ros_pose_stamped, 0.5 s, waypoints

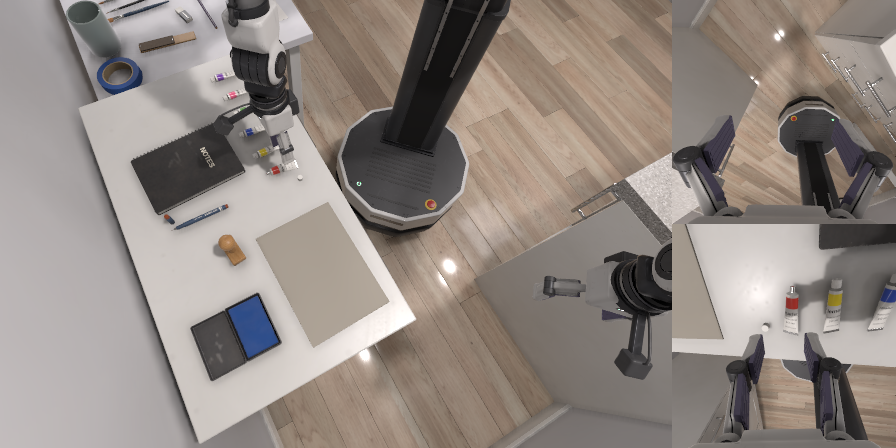R 502 -303 86, 8 10 -99, -69 -72 -12, 42. L 680 248 189, 0 0 -100, 0 -100 0, 96. Camera 875 -103 753, -35 -6 -94, -29 96 5
right_pose: {position: {x: 0.5017, y: -0.3027, z: 0.0863}, orientation: {x: -0.926, y: 0.371, z: -0.017, w: 0.060}}
right_gripper: {position: 0.0423}
left_pose: {position: {x: 0.6804, y: 0.2475, z: 0.1886}, orientation: {x: -1.000, y: 0.000, z: 0.000, w: 0.001}}
left_gripper: {position: 0.0960}

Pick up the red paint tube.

right_pose: {position: {x: 0.5048, y: -0.3059, z: 0.0774}, orientation: {x: -0.917, y: 0.398, z: -0.001, w: 0.000}}
right_gripper: {position: 0.0418}
left_pose: {position: {x: 0.6805, y: 0.2478, z: 0.1885}, orientation: {x: -1.000, y: 0.000, z: 0.000, w: 0.001}}
